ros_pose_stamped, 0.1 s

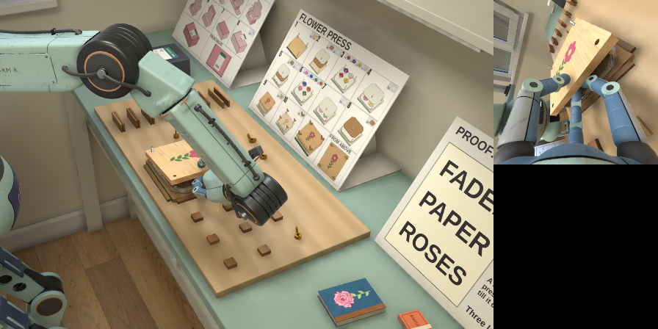R 460 -126 868, -14 91 -38, 9 -38 -92, 12, tips 0 -18 146, 9 7 146, -10 7 146. Base. Camera 161 -1090 1632, 31 75 -59, 93 -36 3
pose: {position: {x: 0.4603, y: -0.1259, z: 0.8682}, orientation: {x: -0.829, y: -0.074, z: 0.034, w: 0.554}}
gripper: {position: 0.0122}
thumb: {thumb_x: 0.0000, thumb_y: -0.0184, thumb_z: 0.1463}
index: {index_x: 0.0090, index_y: 0.0071, index_z: 0.1465}
middle: {middle_x: -0.0103, middle_y: 0.0069, middle_z: 0.1460}
base: {forward: 0.0000, left: 0.0000, turn_left: 0.000}

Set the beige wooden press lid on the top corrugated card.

pose: {position: {x: 0.4618, y: -0.1388, z: 0.8669}, orientation: {x: -0.829, y: -0.074, z: 0.033, w: 0.554}}
gripper: {position: 0.0000}
thumb: {thumb_x: 0.0000, thumb_y: -0.0144, thumb_z: 0.1447}
index: {index_x: 0.0071, index_y: 0.0026, index_z: 0.1450}
middle: {middle_x: -0.0088, middle_y: 0.0034, middle_z: 0.1450}
base: {forward: -0.0002, left: -0.0001, turn_left: 0.000}
